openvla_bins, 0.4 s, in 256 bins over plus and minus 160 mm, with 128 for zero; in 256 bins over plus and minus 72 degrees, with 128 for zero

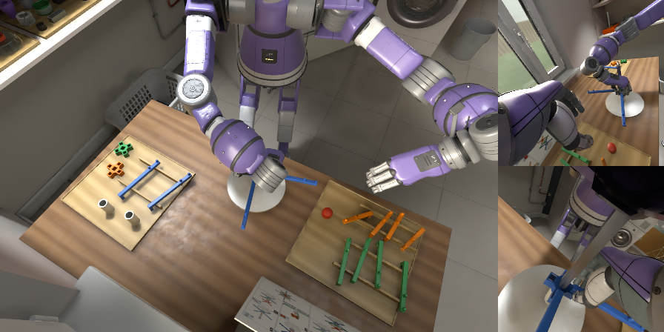R 56 17 921, -3 46 89, 24 -86 45, 8, tips 15 34 124, 24 57 126, 7 57 126, -10 43 56. L 317 21 680, -17 33 93, 94 -24 25, 45, tips 15 -17 124, 21 -77 125, 4 -77 125, -12 -78 122. Base. Camera 918, -1 -51 -86

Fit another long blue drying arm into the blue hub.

128 128 128 128 128 128 52 127 119 129 129 136 129 128 136 129 128 127 130 128 128 128 128 128 128 120 128 128 128 128 128 128 128 128 128 128 128 128 128 128 128
